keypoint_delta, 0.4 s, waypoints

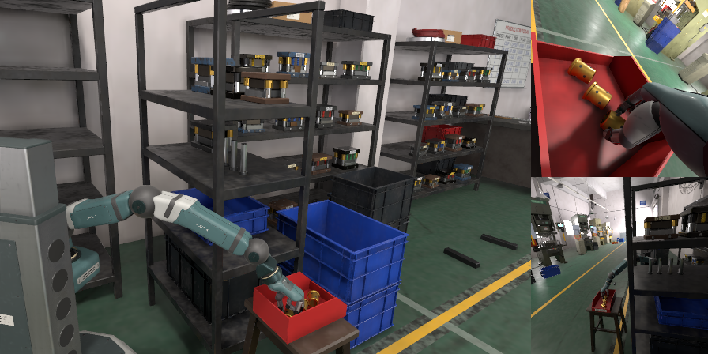R 107 730 994, -1 99 11, 95 5 -30, 16, tips 19 25 124, 19 67 126, 7 45 62. Camera 1307, 1 28 96, 100 -5 0

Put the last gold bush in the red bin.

R500500500496500501505501499t500497500i499503500m500499501
